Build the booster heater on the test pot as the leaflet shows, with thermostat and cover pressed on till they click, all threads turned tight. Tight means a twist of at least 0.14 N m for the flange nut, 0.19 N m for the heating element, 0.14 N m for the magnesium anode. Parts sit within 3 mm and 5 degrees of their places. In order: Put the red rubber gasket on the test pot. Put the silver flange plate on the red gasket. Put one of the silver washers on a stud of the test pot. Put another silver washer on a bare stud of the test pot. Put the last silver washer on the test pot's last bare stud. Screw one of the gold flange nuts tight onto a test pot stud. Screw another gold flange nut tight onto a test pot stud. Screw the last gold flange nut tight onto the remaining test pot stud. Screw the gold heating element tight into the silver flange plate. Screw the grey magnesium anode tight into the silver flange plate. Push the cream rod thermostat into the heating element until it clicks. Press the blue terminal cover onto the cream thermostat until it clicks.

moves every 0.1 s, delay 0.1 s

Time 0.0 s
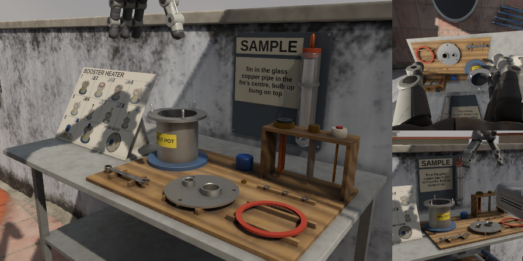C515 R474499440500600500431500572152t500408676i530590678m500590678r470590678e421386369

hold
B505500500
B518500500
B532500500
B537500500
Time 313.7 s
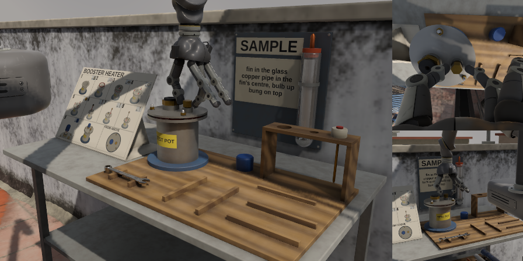C515 R493546501498600502588503453034t500470676i530621660m500527678r470622659e434423443

R500499501501447499500i500503497r500504497
R500499501502447500500
R500500500502447500500i500503497r500502498
R500500500501448499500i500504496
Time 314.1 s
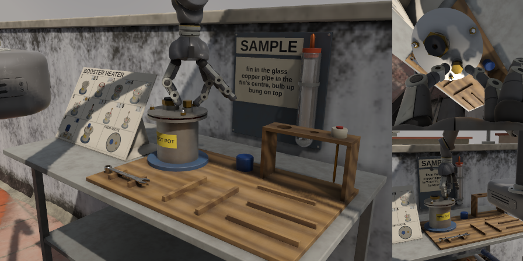C515 R493546502497600502594502533034t500470676i530621660m500527678r470625657e442420439

R500500500501448499500
R499499500501447499500
R500499500502447499500i500503497
R500500500502447499500
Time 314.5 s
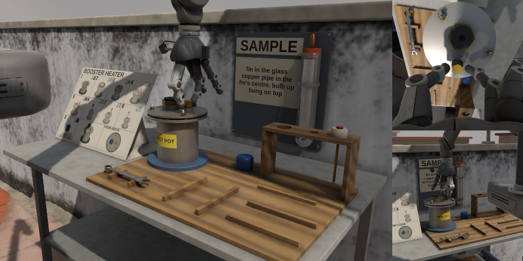C515 R493546502498600502540499592034t500470676i530621660m500527678r470624657e450419434

R500500499501447499500e513499493
R499500500501451499500i500503497
R499500500501470499500
R500500499500491500500
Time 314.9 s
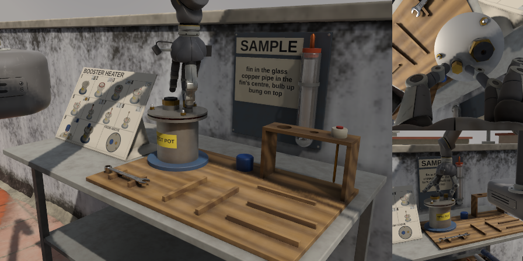C515 R493546502498600503474497597034t500470676i530620661m500527678r470624657e455418431

Ri500503497
hold
Rt500506500i500505495m500495500
R500500500t500512500m500488500
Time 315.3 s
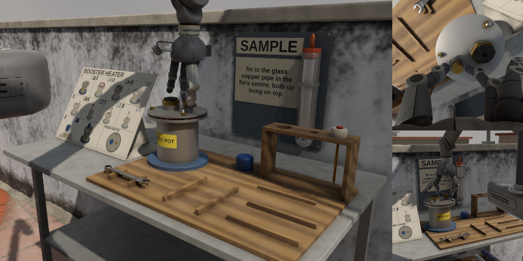C515 R493546502498600502474497597032t500471676i530619662m500527678r470624657e455418431

R500501501500501500500t500505498i500505495m500494498r500499501
R500501501500502500500t500504500i500506495m500497500r500500499
R500500501500507500500t500505498i500505495m500494498r500499501
R501500500499525500500t500511497i500501499m500486496r500494505
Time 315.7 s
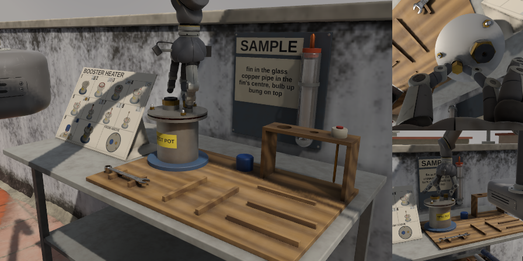C515 R493546502498600502479497598021t500476676i530622659m500520678r470624657e455419432

R501500500499544501500t500516494i500495504m500478491r500492506
R500500501499552501500t500516494i500492506m500478491r500492506
R500500500499553501500i500492506r500492506
R500500500499553501500i500492506r500492505
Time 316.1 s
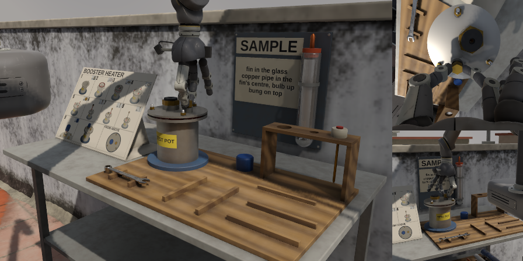C515 R493546502498600502551499586018t500477676i530615665m500519678r470615665e448419435

R500500500499554501500i500492505r500492505
R501500500498554501500i500492505r500492505
R501500500498553501500i500492505r500492505
R501500500499553501500i500492505r500492504e479507512
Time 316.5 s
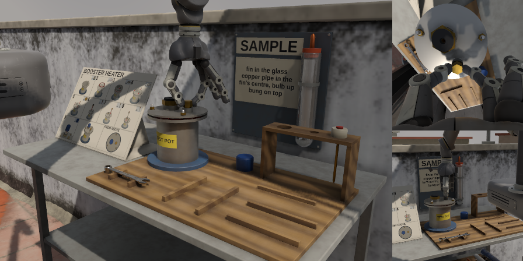C515 R493546502498600502598502520018t500477676i530606671m500519677r470605671e441421440

R500500500499553501500i500492504m500480492r500492504
R500500500499554501500r500493504
R500500500499554501500
R500500500499553501500i500496501
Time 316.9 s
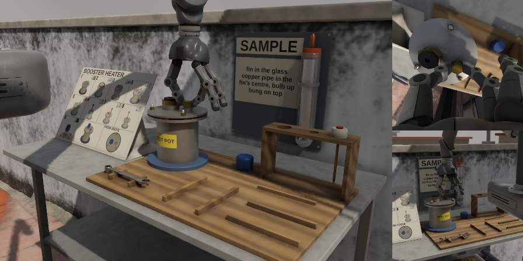C515 R493546502498600502581503441018t500477676i530598675m500519677r470596676e432425445

R501500500498553501500
R501500500498553501500
R501500500499553501500
R500500500499554501500
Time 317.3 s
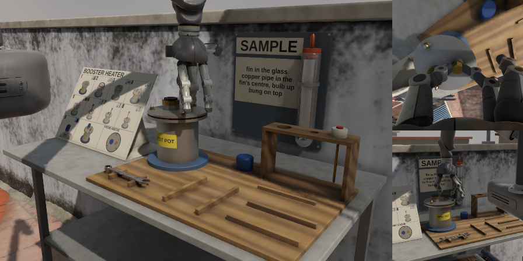C515 R493547502498600502512502401018t500477676i530594676m500519677r470595676e424430449

R500500500499554501500
R501500500499554501500
R501500500499550501500
R501500500499530500500
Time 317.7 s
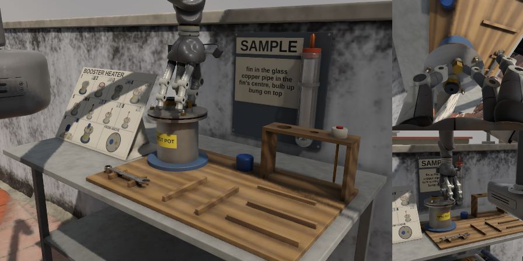C515 R493547502498600502436500423018t500478676i530594676m500519678r470595676e417437454

R501500500500510500500
hold
hold
R500500499500498500500t500508497m500489496
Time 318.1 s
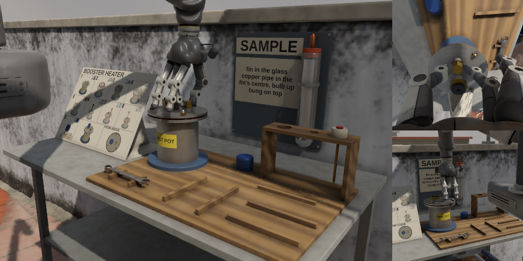C515 R493547502498600502429500430018t500478676i530594676m500520678r470595676e416438454

Rt500499500m500499500
R501500499500495500500t500498500m500501500
R501500499500489500500t500497500m500502500
R501500499501471499500t500497500m500503500
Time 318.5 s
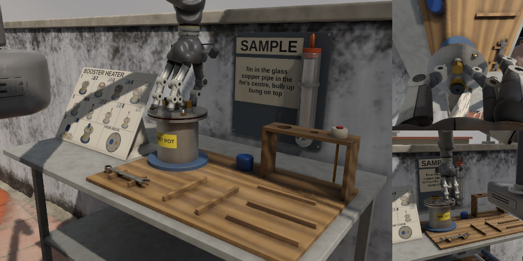C515 R493546502498600502436500423023t500475676i530594676m500522678r470595676e417437454

R500500500501453499500t500495500i500509496m500506500r500508496
R500500500501445499500i500519490r500517491
R501500500501443499500i500518490r500522486
R500500500501443499500i500515490m500501500r500519487
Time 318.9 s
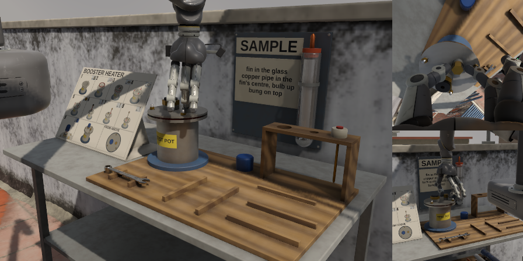C515 R493547502498600502510502401033t500471676i530610668m500527678r470610668e425430449

R500499500501443499500i500512491r500512490e517487490
R500499500501444499500i500510493r500507494
R500500500501444500500i500507495r500503497
R501500500501443500500r500503497
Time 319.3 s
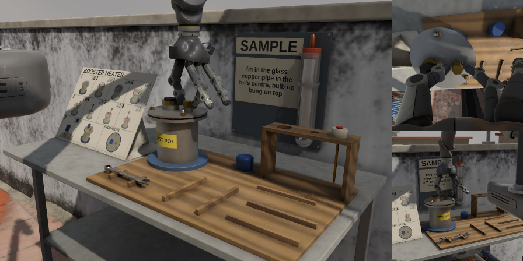C515 R493547502498600501583502444033t500471676i530624658m500527678r470620661e433425445

R501499500502443499500i500501499
R500499500502444499500
R499500500501444499500r500503497
R500500500501444499500i500502498r500503497
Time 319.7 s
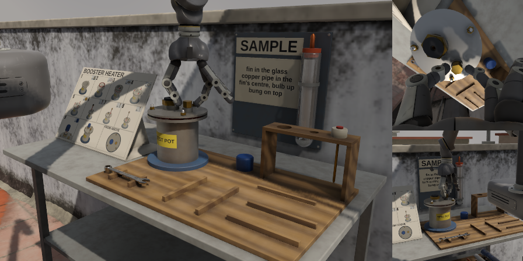C515 R493547502498600502596501528033t500471676i530622659m500527678r470618663e442421439

R500500500501448500500i500503497r500503497
R500500500501468500500r500503497
Rr500504496
R499499500500499500500
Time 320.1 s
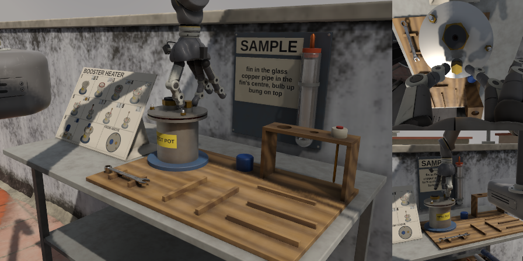C515 R493547502498600502570500571033t500471676i530622659m500527678r470615665e447420436

Rr500506495
hold
hold
Rr500505496
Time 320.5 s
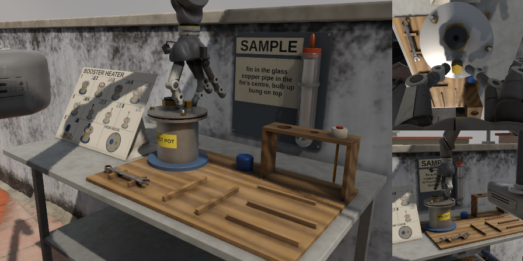C515 R493546502498600502570500571033t500471676i530622659m500527678r470618663e447419436

Rt500509500i500503498m500491500r500507494
R501500500500501500500t500503499m500496499
R501500500500502500500t500511497i500499501m500485495r500501499
R501500500500503500500t500501500i500501499m500495500r500501499
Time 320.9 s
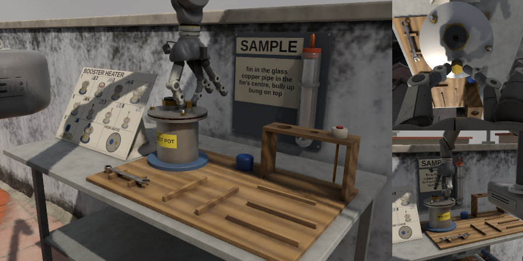C515 R493547502498600502571500570021t500475676i530624658m500520677r470624658e447420437

R501500500499515500500m500502501r500501499e492503505
R500500499499537501500t500509497i500499501m500490497r500499501
R499501500499552501500t500519493i500496503m500476489r500495505
R500501500499556501500t500524490i500493505m500468484r500493506
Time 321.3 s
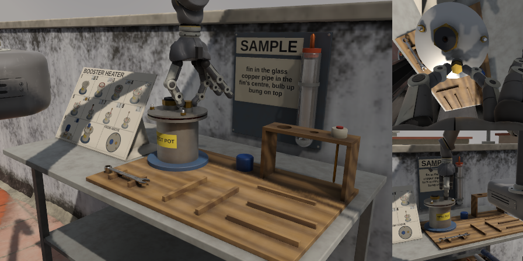C515 R493547502498600502596502528019t500476676i530621660m500519677r470622659e442421439

R500500500499556501500i500492506r500492506
R500500500499556501500t500524490i500492506m500468484r500492506
R500500500498556501500i500492505r500492506
R501500500498556501500i500492505r500492505e478512513
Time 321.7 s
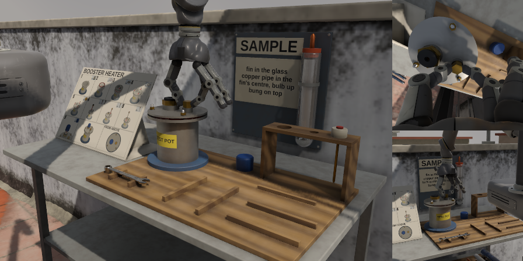C515 R493547502498600502583503445018t500477675i530611668m500518677r470612667e433424444

R501499501499548501500t500523490i500492505r500492505
R501499501499535500500i500492505r500494504
R501499500500525500500i500492504r500493504
R502499500500522500500
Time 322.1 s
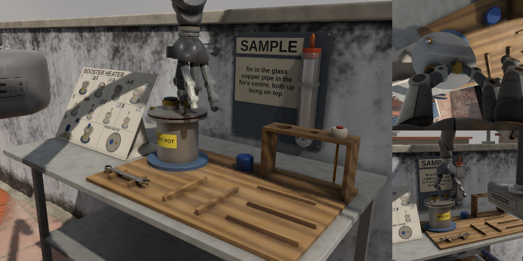C515 R493547502498600502538503408018t500477675i530601674m500519677r470604673e427428448

R502499500499522500500i500496502r500498501
R502499500499523500500i500496502r500498501
R502499500500517500500
R502499500500508500500
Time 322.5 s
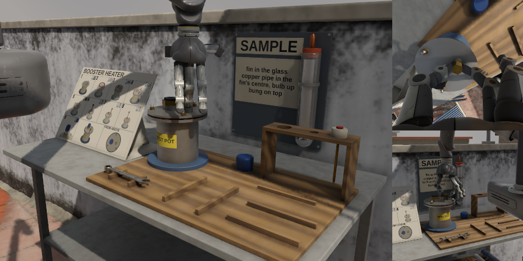C515 R493547502498600502509502400018t500477675i530596676m500519677r470600674e424430450

hold
hold
R502499500500508500500r500498501
R502499500500514501500
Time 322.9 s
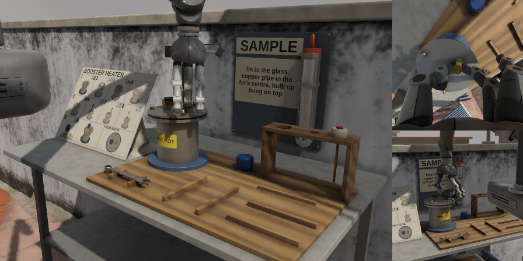C515 R493547502498600501502501400018t500477675i530595676m500519677r470599675e423431450

R502499500500511501500
hold
hold
Rt500517494m500474489
Rt500506498m500491497
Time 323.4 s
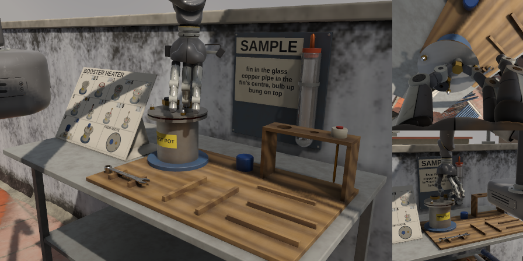C515 R493547502498600501494501400019t500477675i530595676m500520677r470598675e423432450

Rt500499500m500501500
Rt500498500m500502500
Rt500497500m500502500
Rt500496500m500503500
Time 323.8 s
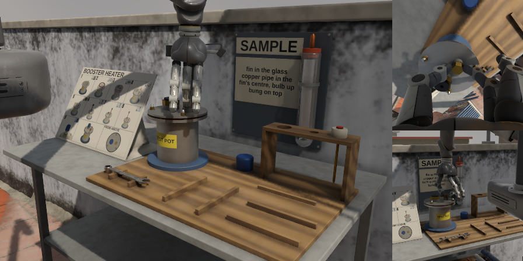C515 R493547502498600502493501400025t500474676i530595676m500523678r470598675e423432450

Rt500487500i500514492m500513500r500513492
Rt500489500i500519489m500512500r500516490
Ri500520488r500516490
Ri500516488r500515489
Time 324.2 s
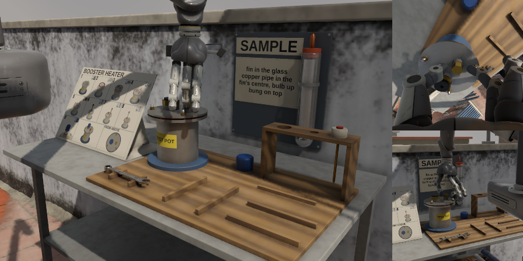C515 R493547502498600502492501400047t500463676i530612667m500534678r470613667e423432450

Ri500511491r500511491
Ri500507494
R500498499i500504497r500504497
R502486498
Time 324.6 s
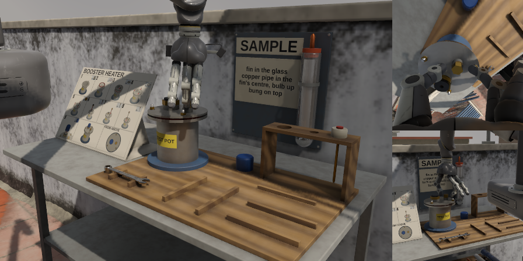C515 R493546502497600502492501400050t500462676i530624658m500535678r470624658e423432450

R508474495r500501499
R527478485500499499500
R545489475500498499500
R555498470
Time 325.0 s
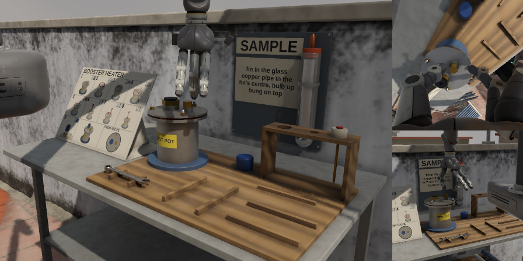C515 R504538495499600502494501400050t500462676i530624657m500535678r470624657e429428447

R556501469500499500500
R555502468499499500500
R554503469499499500500
R555504469500499499500
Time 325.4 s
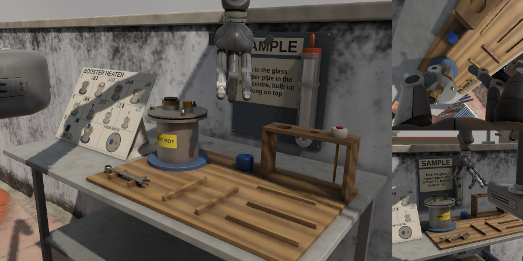C515 R529539482498600500496500400050t500462676i530624657m500535678r470624657e447431445

R555505469500499499500
R554505469500499499500
R555506469500499499500e540520489
R555506469500499499500e541523486
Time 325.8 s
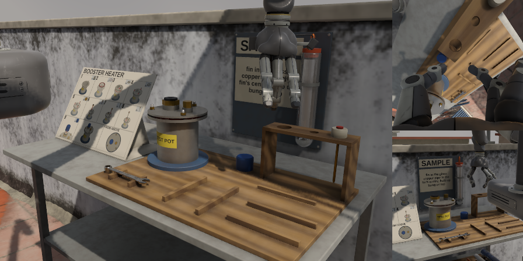C515 R553541468499600500498500400050t500462676i530624657m500535678r470624657e465439441

R554507470500499499500e543524482
R553507470501499499500e543526479
R550507471501499499500
R539508478500499499500
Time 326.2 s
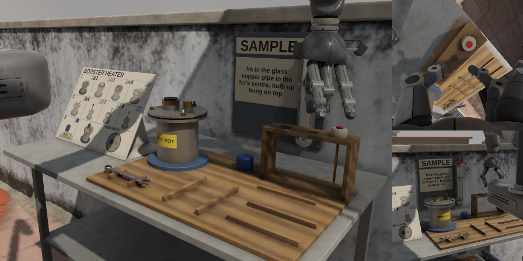C515 R577544454499600500499500400050t500462676i530624657m500535678r470624657e484451431

R526507486500499499500
R512503494
R503500498
hold
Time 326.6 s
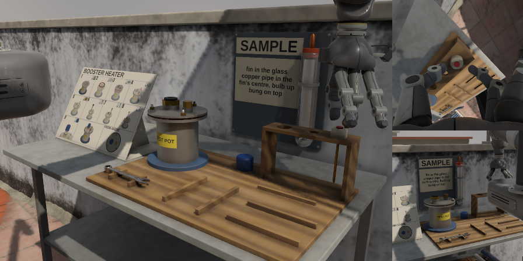C515 R584546450499600500500500400050t500462676i530624657m500535678r470625657e491456427

hold
R500508502500499500500
R501515502
R501517501
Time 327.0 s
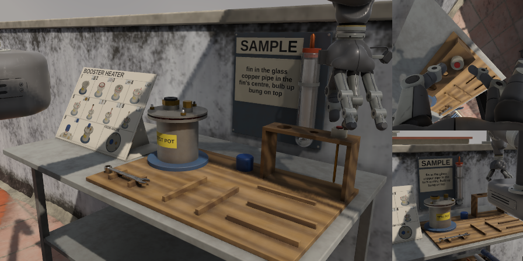C515 R584550451499600500501500400050t500462676i530624657m500535678r470625657e491458427

R501514501501500499500
R499508500
R499503500
hold
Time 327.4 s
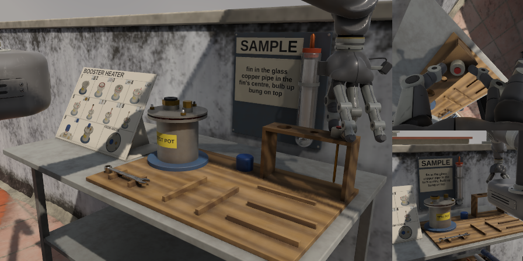C515 R584554451500600500501500400050t500462676i530624657m500535678r470625657e491459427

hold
Rt500504500m500497500
Rt500512500m500489500
Rt500512500
Rt500511500m500489500
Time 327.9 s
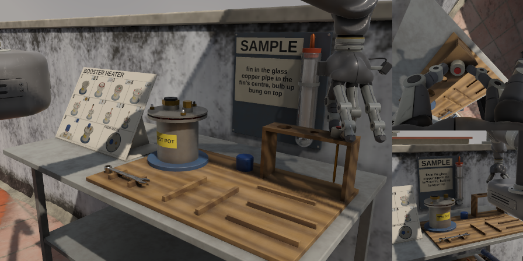C515 R584554451500600500501500400034t500470676i530624657m500527678r470625657e491459427

Rt500504499i500499501m500494499r500499501
Rt500510496i500495505m500483494r500494505
Rt500517493i500493506m500473489r500493506
Rt500518493i500492507m500472488r500492506
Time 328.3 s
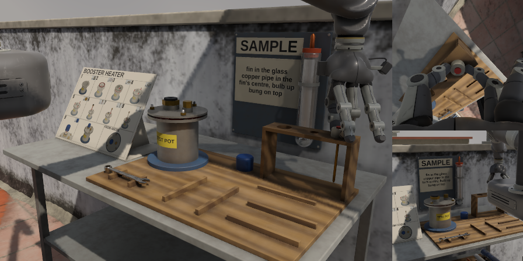C515 R584554451500600500501500400029t500473676i530620661m500526678r470620661e491459427

Rt500519493i500491507m500471488r500492506
Ri500493505r500492506
Rr500492505
Ri500497502r500492505
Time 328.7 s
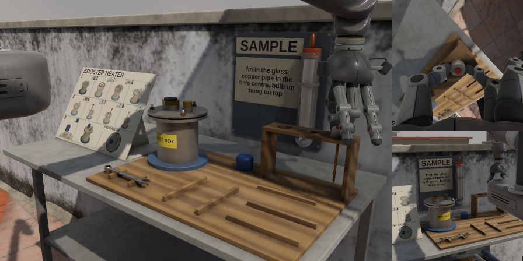C515 R584554451500600500501500400029t500473675i530610669m500526678r470610668e491459427

Ri500497502r500492505
R500497500i500496502r500492505
R500484500r500492504
R500469500i500497502r500493503
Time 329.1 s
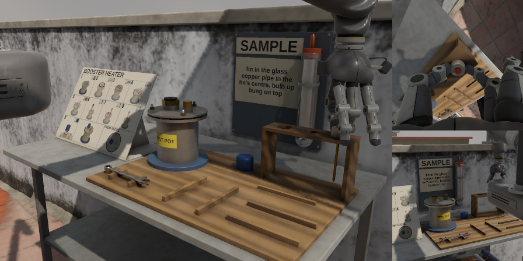C515 R584551451500600500501500400029t500473675i530605671m500526678r470600674e491458427

R500456500i500495503r500495502
R499450500
R499447501i500499501r500498501
R495449503i500499500
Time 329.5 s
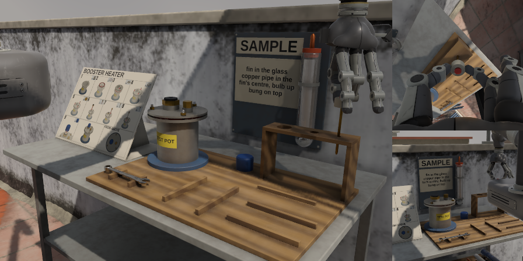C515 R584530451501600501501501400029t500473675i530602674m500526678r470596676e489448425

R478461513i500501499
R460475525i500502498
R450483531i500499500
R448487531i500496502e456475522
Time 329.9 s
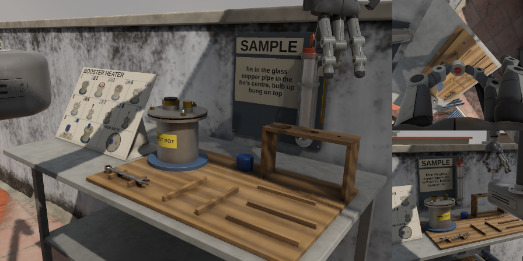C515 R569517460501600501501501400029t500473675i530602673m500526678r470595676e475435431

R449489529
R449490530i500496502
R449491531
R449492530
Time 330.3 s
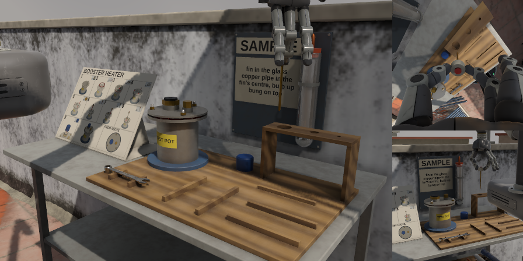C515 R546512474501600501501501400029t500473675i530598675m500526678r470595676e456425437

R449492530i500498501m500470488
R449492530
R449493530
R449493530
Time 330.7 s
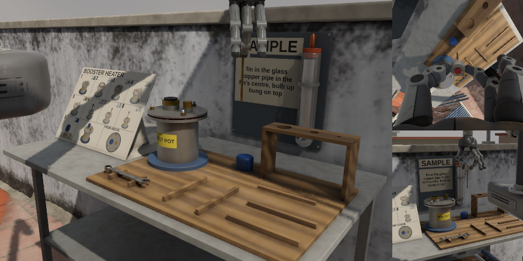C515 R524509487501600501501501400029t500473675i530596676m500526678r470595676e439420439

R449494530
R449495530
R449496530
R450497530e471503505
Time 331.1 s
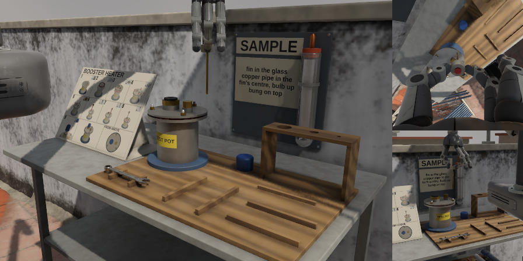C515 R501507500501600501501501400029t500473675i530596676m500526678r470595676e425417440

R451498529
R454501527
R467507519
R482511511
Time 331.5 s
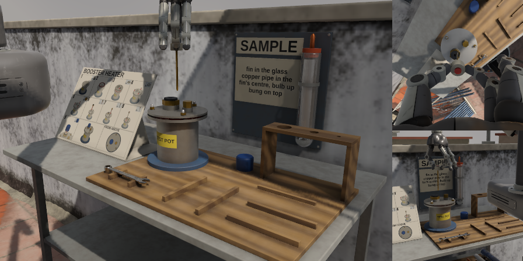C515 R482507512501600500501500400029t500473675i530596676m500526678r470595676e414419442

R493508505500500501500
hold
hold
hold
